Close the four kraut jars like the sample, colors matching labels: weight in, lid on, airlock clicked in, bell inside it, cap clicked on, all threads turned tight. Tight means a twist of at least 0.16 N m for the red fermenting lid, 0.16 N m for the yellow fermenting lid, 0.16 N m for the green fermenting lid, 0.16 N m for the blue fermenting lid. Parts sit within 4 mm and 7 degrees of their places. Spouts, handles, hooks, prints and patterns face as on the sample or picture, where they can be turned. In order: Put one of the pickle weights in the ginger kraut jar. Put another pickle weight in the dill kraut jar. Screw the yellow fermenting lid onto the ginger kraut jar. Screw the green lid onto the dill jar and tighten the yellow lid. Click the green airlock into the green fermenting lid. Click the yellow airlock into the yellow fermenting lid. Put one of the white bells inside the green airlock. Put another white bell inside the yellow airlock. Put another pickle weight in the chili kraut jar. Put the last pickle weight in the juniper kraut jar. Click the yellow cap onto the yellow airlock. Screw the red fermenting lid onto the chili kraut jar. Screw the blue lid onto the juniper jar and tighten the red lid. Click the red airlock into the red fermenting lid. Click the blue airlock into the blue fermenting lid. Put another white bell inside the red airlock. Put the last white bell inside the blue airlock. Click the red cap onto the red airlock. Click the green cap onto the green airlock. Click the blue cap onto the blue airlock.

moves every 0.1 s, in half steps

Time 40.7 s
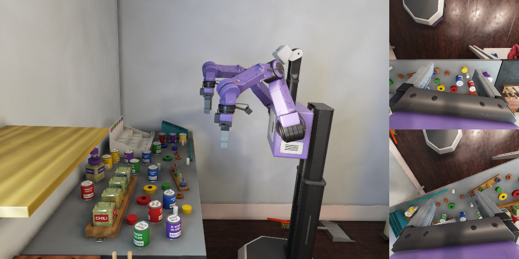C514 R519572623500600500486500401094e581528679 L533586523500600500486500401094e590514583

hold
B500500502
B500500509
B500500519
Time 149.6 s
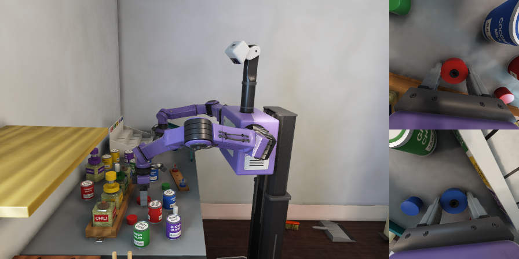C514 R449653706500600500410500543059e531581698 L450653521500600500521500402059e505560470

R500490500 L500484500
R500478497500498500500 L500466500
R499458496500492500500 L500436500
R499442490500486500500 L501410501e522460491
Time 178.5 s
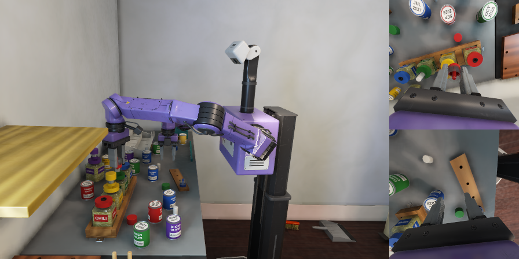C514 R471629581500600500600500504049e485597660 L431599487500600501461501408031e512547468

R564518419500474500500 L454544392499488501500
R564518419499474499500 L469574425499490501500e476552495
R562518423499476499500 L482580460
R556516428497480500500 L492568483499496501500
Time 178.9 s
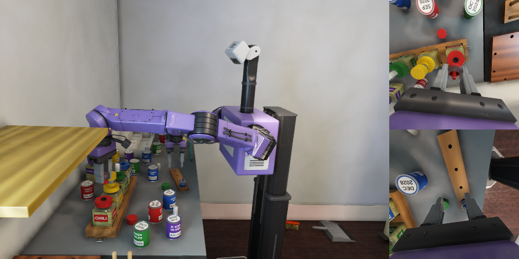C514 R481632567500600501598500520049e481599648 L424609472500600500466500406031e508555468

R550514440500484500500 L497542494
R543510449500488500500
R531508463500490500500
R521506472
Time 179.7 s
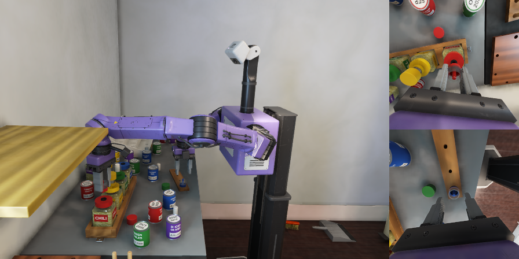C514 R491635556500600501596500529049e478601636 L424614471499600500467500406031e508557467

hold
R499516499 L501512501
R499536499 L501526501500500497500
R499556499 L501538501
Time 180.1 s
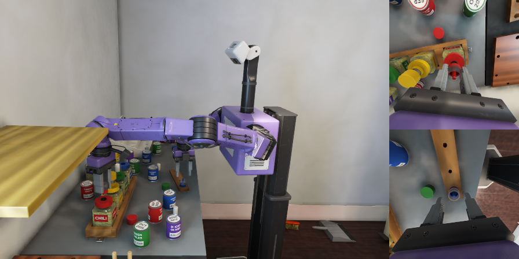C514 R490638556500600501596500529049e479603636 L424617471500600500467500406031e508557467

R499568499 L499540501
R500562500 L500538500
R503550500e517536506 L500534500
R503528500 L500530500
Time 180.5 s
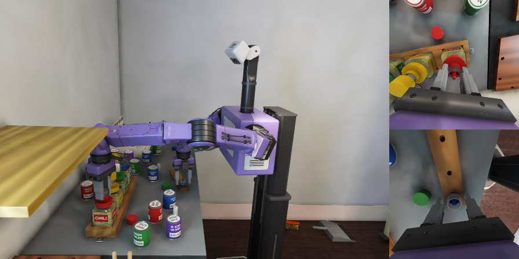C514 R490648556500600501596500529049e482609637 L424622471500600500467500405031e507560467

L500528500
L500530500500500500500
L500528500
L500514500
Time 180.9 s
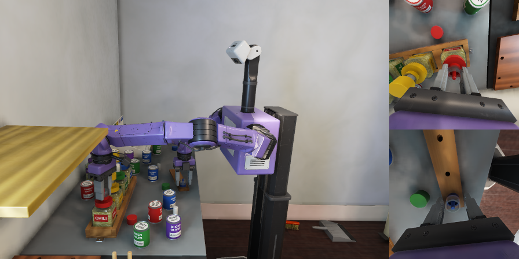C514 R491649556500600500596500529049e482610637 L424622471499600499468499405031e507559466

R494502497499498499471 L500502500
L500498500
hold
R500498500500500500500
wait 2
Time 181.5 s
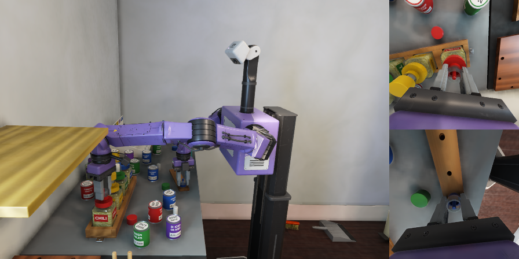C514 R490649556500600500595500530031e482611638 L424622471500600500467500405031e507559467

hold
L500500500500500500511
hold
hold
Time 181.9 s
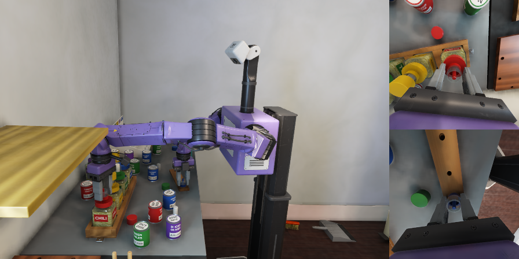C514 R490649556500600500595500530031e482611638 L424622471500600500467500405042e507559467

hold
L500496500
L500484500
L500468500
L500460500e501492501
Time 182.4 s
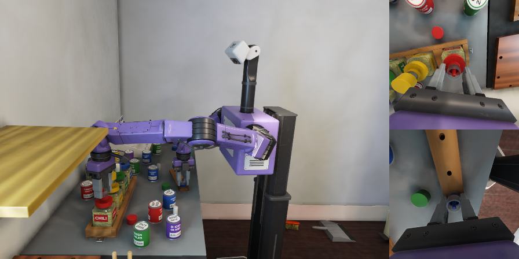C514 R490649556500600500595500530031e482611638 L424619471500600500467500405042e508558467

L501460501
L500472500
L500484500
hold
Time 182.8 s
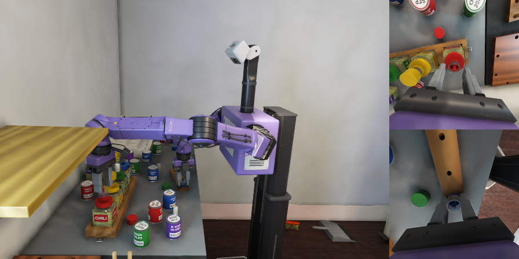C514 R490649556500600500595500530031e482610638 L424614471500600500467500405042e508557467

L500498500500500500475
hold
hold
hold
L500502500
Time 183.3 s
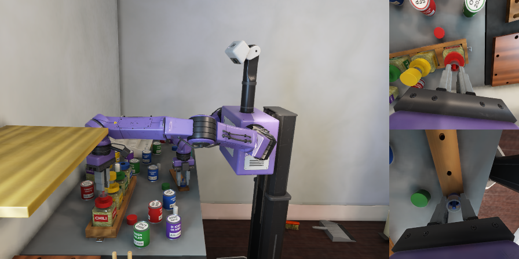C514 R490649556500600500595500530031e482611638 L424614471500600500467500405017e508557467

L500508500
L500516500
L500520500
L500522500
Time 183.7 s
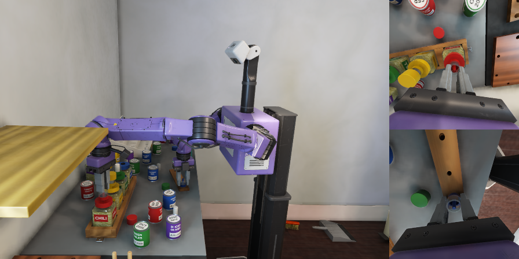C514 R490649556500600500595500530031e482610638 L424616471500600500467500405017e508557467

L500526500
L500530500
L500532500
L500536500
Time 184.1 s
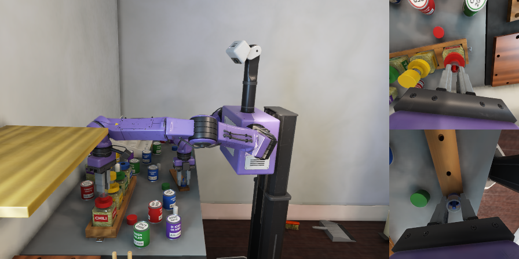C514 R491649556500600500595500530031e483610638 L424616471499600499468499405017e508557467

L500536500
hold
R496502498 L500538500
L500534500
L500514500
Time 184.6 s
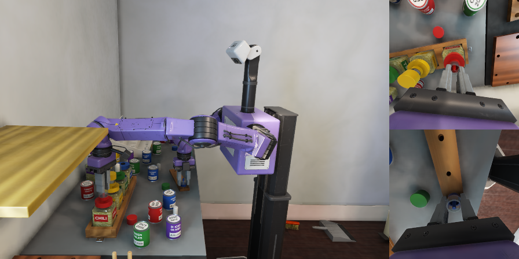C514 R491649556500600500595500530031e483611638 L424616471499600499468499405017e508558467

L500494500
L500490500
L500488500
L501490501
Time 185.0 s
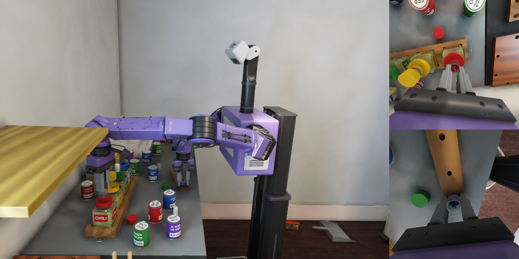C514 R490649556500600500595500530031e482611638 L424615471500600500467500405017e508557467

hold
hold
hold
R500486500 L503484500500502500500
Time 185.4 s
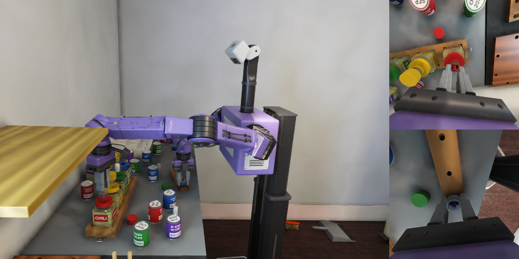C514 R490649556500600500595500530031e483611638 L424615471500600500467500405017e508557467

R500468500 L510470505
R492438500500502500500 L538462517500508500500e532474470
R480416499500506500500 L571470530500514500519e559466446
R452404498500508500500 L600484543500520500500e580466428
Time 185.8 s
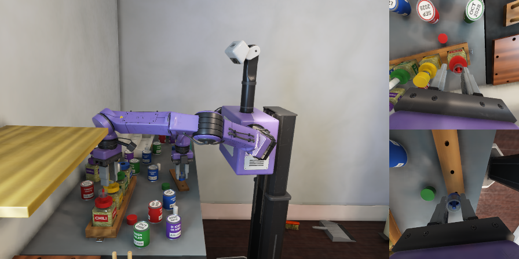C514 R488639556500600500596500528031e480606637 L431609474500600500462500407036e513553463

R425406496500510500500 L620500550500524500500e589474425
R398418496500512500500 L628508556501526499500e589484431
R381432496500514500500 L631512559501528499500e586494439
R371444497500514500500 L632514560500530497500e581502446
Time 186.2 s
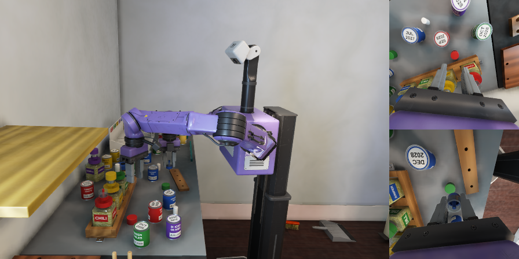C514 R471625555501600500598499521031e477595636 L452610483499600500449499414036e528549451

R367454495501514501500 L634516559500532497500e575508452
R364458495500514503500 L631522556500532497500e570516457
R364462495500514503500 L627534554501530499500e562522461
R363464496500514503500 L616558548500528497500e548532466
